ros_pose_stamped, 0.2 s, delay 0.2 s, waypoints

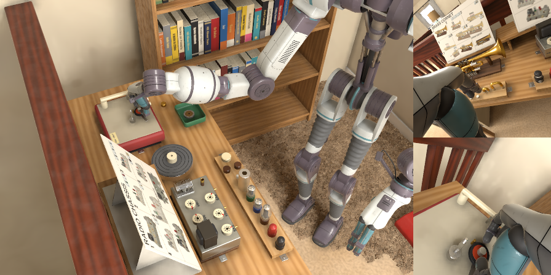R 587 -621 81, 0 -1 -100, -22 -98 1, 17, tips 24 32 133, 26 84 136, 9 55 90. L 556 356 213, 0 0 -100, -100 0 0, 119, tips 21 14 152, 30 -130 154, 6 -130 154. Base. Camera 1369 478 1404, -48 -45 -75, -68 73 0
right_pose: {position: {x: 0.5874, y: -0.6211, z: 0.0808}, orientation: {x: 0.994, y: -0.109, z: 0.001, w: 0.003}}
right_gripper: {position: 0.0173}
right_thumb: {thumb_x: 0.0237, thumb_y: 0.0317, thumb_z: 0.1332}
right_index: {index_x: 0.0261, index_y: 0.0840, index_z: 0.1355}
right_middle: {middle_x: 0.0087, middle_y: 0.0547, middle_z: 0.0896}
left_pose: {position: {x: 0.5559, y: 0.3560, z: 0.2126}, orientation: {x: -0.707, y: 0.707, z: 0.000, w: 0.002}}
left_gripper: {position: 0.1190}
left_thumb: {thumb_x: 0.0214, thumb_y: 0.0135, thumb_z: 0.1519}
left_index: {index_x: 0.0299, index_y: -0.1296, index_z: 0.1536}
left_middle: {middle_x: 0.0058, middle_y: -0.1301, middle_z: 0.1545}
base: {forward: 0.0000, left: 0.0000, turn_left: 0.000}

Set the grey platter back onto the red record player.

right_pose: {position: {x: 0.5873, y: -0.6210, z: 0.1152}, orientation: {x: 0.994, y: -0.109, z: 0.000, w: 0.003}}
right_gripper: {position: 0.0170}
right_thumb: {thumb_x: 0.0237, thumb_y: 0.0318, thumb_z: 0.1330}
right_index: {index_x: 0.0263, index_y: 0.0842, index_z: 0.1355}
right_middle: {middle_x: 0.0087, middle_y: 0.0543, middle_z: 0.0913}
left_pose: {position: {x: 0.5564, y: 0.3558, z: 0.2123}, orientation: {x: -0.707, y: 0.707, z: 0.000, w: 0.000}}
left_index: {index_x: 0.0300, index_y: -0.1295, index_z: 0.1536}
left_middle: {middle_x: 0.0058, middle_y: -0.1300, middle_z: 0.1545}
base: {forward: -0.0003, left: -0.0001, turn_left: 0.000}
